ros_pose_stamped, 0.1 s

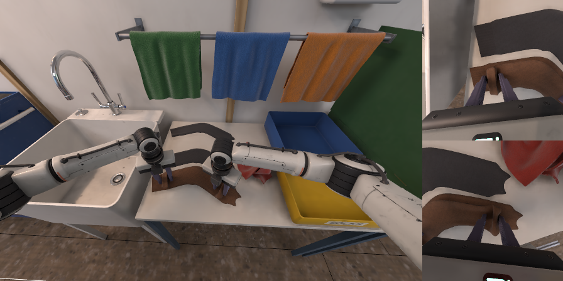R 424 -39 797, 5 -3 -100, -54 -84 0, 37. L 470 202 797, 5 1 -100, 28 -96 0, 37. Base. Head 0 45. Camera 151 0 1360, 71 0 -71, 0 -100 0
right_pose: {position: {x: 0.4244, y: -0.0393, z: 0.7970}, orientation: {x: 0.959, y: -0.284, z: 0.026, w: 0.007}}
right_gripper: {position: 0.0369}
left_pose: {position: {x: 0.4701, y: 0.2019, z: 0.7971}, orientation: {x: -0.990, y: -0.140, z: -0.026, w: 0.003}}
left_gripper: {position: 0.0371}
base: {forward: 0.0000, left: 0.0000, turn_left: 0.000}
head: {pan: 0.000, tilt: 0.787}

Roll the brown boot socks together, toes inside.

right_pose: {position: {x: 0.4244, y: -0.0393, z: 0.7960}, orientation: {x: 0.959, y: -0.284, z: 0.026, w: 0.007}}
right_gripper: {position: 0.0339}
left_pose: {position: {x: 0.4701, y: 0.2029, z: 0.7961}, orientation: {x: -0.990, y: -0.140, z: -0.026, w: 0.003}}
left_gripper: {position: 0.0341}
base: {forward: -0.0001, left: 0.0000, turn_left: 0.000}
head: {pan: 0.002, tilt: 0.787}
